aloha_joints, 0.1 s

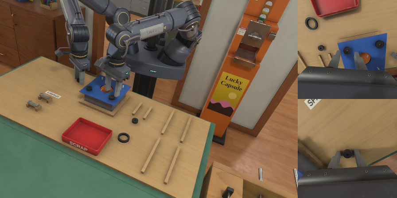R joints 43 43 49 108 -64 61 -98, 438 -258 28, 0 0 -100, -66 -75 0, 40. L joints -21 65 20 50 -36 79 -166, 580 -60 117, 1 0 -100, -47 -88 0, 40. Torso joints 537. Base. Camera 1283 116 634, -81 -3 -59, -17 97 18
[-0.359, 1.143, 0.354, 0.878, -0.633, 1.384, -2.897, 0.36, 0.751, 0.756, 0.861, 1.893, -1.112, 1.062, -1.710, 0.36, 0.537, 0.000, 0.000, 0.000]

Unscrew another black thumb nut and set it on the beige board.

[-0.358, 1.142, 0.353, 0.879, -0.631, 1.383, -2.893, 0.36, 0.757, 0.708, 0.896, 1.886, -1.055, 1.097, -1.741, 0.36, 0.537, 0.000, 0.000, 0.000]
